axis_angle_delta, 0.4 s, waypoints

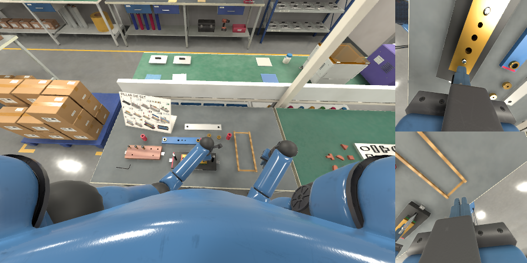R 317 -382 178, 1 0 -100, -57 -82 0, 5. L 380 -48 85, 0 0 -100, 99 15 0, 0. Base. Head 0 60. Camera 97 0 928, 50 0 -87, 0 -100 0

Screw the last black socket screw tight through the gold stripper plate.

right gripper: 0.7
left position: -0.1 0.0 -0.5; rotation: 0.00 0.00 1.00 25.7; gripper: 0.0
base: 0.0 0.0 0.0
